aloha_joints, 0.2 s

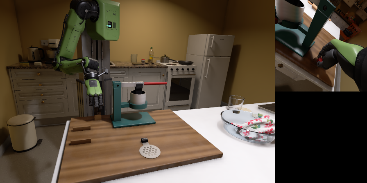R joints -15 20 118 -70 33, 400 -273 76, 0 0 -100, 93 -38 0, 12, tips 15 33 124, 24 59 125, 6 59 125, -10 41 59. Torso joints 883. Base. Camera 1032 -627 383, -68 67 -29, 69 72 4
[-0.259, 0.345, 2.066, -1.229, 0.579, 0.12, 0.015, 0.033, 0.124, 0.024, 0.059, 0.125, 0.006, 0.059, 0.125, -0.010, 0.041, 0.059, 0.883, 0.000, 0.000, 0.000]

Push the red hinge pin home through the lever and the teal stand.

[-0.256, 0.351, 2.087, -1.254, 0.586, 0.00, 0.016, 0.044, 0.121, 0.023, 0.054, 0.123, 0.005, 0.053, 0.122, -0.010, 0.042, 0.057, 0.883, 0.000, 0.000, 0.000]
